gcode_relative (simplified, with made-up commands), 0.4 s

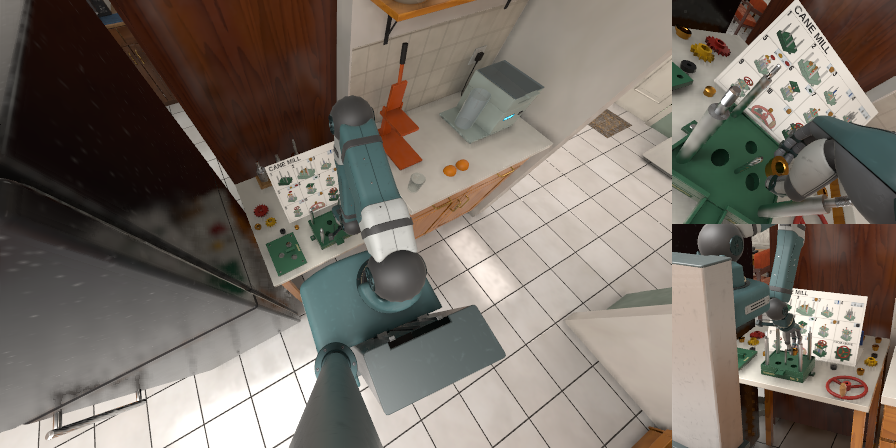R 416 -24 112, 5 -9 -99, 100 2 4, 24, tips 15 26 124, 24 66 125, 7 66 125. Base. Camera -2 151 1006, 41 -15 -90, -35 -94 0

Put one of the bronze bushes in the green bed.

G91 G1 X-0.9 Y-1.1 Z-27.8 A-0.1 B0.0 C-0.2 S9.9
